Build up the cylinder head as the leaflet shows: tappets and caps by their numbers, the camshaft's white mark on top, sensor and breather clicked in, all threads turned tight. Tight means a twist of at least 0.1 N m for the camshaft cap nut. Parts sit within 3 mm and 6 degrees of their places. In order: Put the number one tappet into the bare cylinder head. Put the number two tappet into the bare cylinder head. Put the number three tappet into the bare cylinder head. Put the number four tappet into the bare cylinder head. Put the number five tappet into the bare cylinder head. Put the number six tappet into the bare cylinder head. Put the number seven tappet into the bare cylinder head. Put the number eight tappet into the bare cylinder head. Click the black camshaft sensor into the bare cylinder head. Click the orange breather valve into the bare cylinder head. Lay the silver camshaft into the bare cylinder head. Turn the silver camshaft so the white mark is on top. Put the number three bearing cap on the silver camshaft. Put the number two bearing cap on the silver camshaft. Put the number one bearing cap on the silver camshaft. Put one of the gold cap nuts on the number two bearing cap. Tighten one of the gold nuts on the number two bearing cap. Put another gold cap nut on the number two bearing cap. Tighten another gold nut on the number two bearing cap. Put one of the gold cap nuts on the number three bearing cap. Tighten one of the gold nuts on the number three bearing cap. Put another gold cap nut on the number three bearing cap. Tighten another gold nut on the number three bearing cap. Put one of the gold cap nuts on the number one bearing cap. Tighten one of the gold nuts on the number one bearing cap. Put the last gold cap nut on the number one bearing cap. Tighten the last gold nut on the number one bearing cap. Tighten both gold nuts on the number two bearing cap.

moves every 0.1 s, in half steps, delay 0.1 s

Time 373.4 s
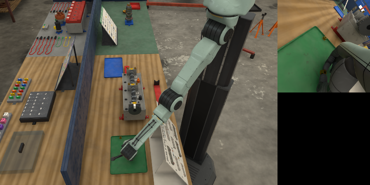C542 R490810449517599503488499599002t522540629i524571631m508552589r487549580e542703462

Rt501501498i501498498m500500499r500500499
Rt501504497i501495497m500500496r500500496
R500496500t501508496i501494496
R500482500500502500500t501507497i501494497m500500496r500500496
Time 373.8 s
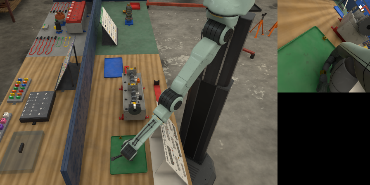C542 R490810449517599503488499599002t522540628i525570630m508552588r487549578e542702462

R500470500500500500500t501508497i501493497m500500496r500500497
R501462502500494500500m500500496r500500497
R503458501500490500500i501492497m500500496r500500497
R501454502500486500500m500500496r500501497
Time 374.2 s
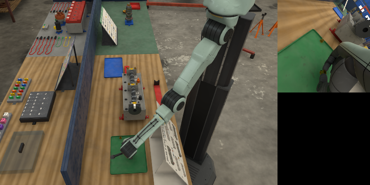C542 R490804449517599503487500599001t522541628i524570630m508552583r487549574e548709467

R498448505500482500500
R497442510500478500500m500500497r500501497
R500440511502476499500
R498436518502474499500m500501498r500501497
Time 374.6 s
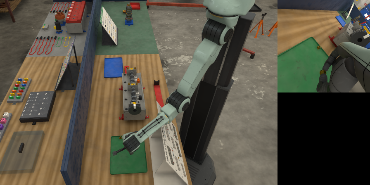C542 R489793450516599504474500596001t522540629i524569631m508552579r487550571e556716474

R492432529500470500500
R488428537500466500500
R485430555502462499500
R479436574502458499500
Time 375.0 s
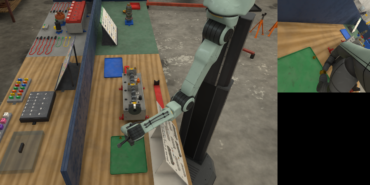C542 R488778455515599507453500588002t522540629i524569631m508553577r487551568e564721481

R479446591500456500500
R481456603501456502500
R491460611503458501500
R504460612503458501500
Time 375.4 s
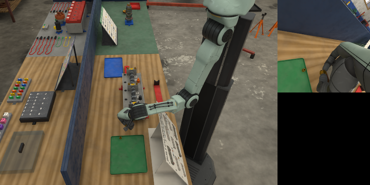C542 R483766474512599511427501568002t522540629i524569631m508553577r487551568e574727494

R520462608503456501500
R535462604501456502500
R546466594501460502500
R552472581503464501500
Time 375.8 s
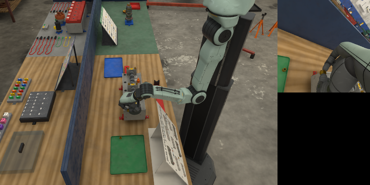C542 R487757498507599515409501541002t522540629i524569631m508553577r487551568e589729505

R551480573503466501500
R543496563502466499500
R538510554502466499500
R532520546502468499500
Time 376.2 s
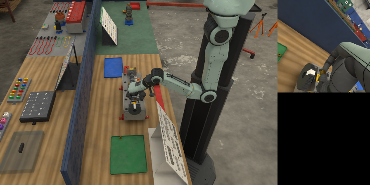C542 R497753515502599516401500515002t522540629i524569631m508553577r487551568e605729507

R521532528500478500500
R509538512500486500500
R503524501
R500508500
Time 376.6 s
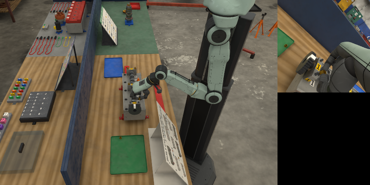C542 R502759522499599517400500496002t522540629i524569631m508553577r487551568e613728503

hold
R500500500
R499500498503500501500
R499502496504500505500
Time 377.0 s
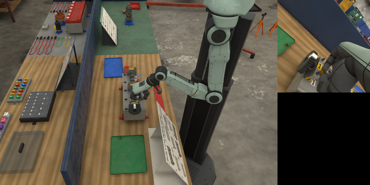C542 R502760522499599517400500496002t522540629i524569631m508553577r487551568e613728503

R498506494507500506500
R499512496507500506500
R497514499504500505500
R500516500i502492495m500501499r500501500
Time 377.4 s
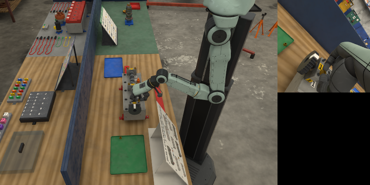C542 R501762521495598521400496496002t522540629i524569631m508553577r487551568e616727504

R500514500
R500510500
hold
hold
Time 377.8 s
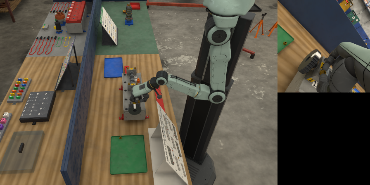C542 R501764521494597522400495496002t522540629i525569631m508554576r487552568e617727504

R501500497500498500500t501505498i501494497
Rt500501499i500499499
Rt500499500i500501500
hold
R502500499493502498500t500498500i500501500
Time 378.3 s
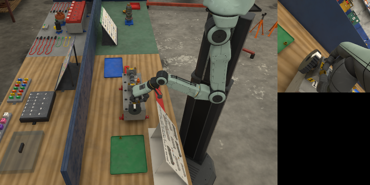C542 R501764521494597522400495495003t522540629i525570631m508554576r487552568e617727504

R501498502486500497500i500501500
R499498503481500494500t500497500i500503500
R497500503476500494500t500498500
R497500503479500495500t500499500m500500501r500500501
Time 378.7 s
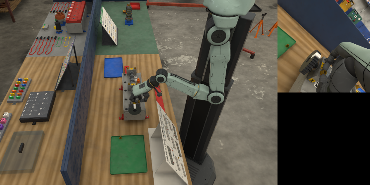C542 R501764521497599513400497496006t522538628i525572631m508554576r487552568e615728503

R500498504483500496500i499502500m500499506r500498505
R500498517m500499507r500497508
R498500529497500499500m500500507r500497508
R488500519t500501500m500500507r500499506
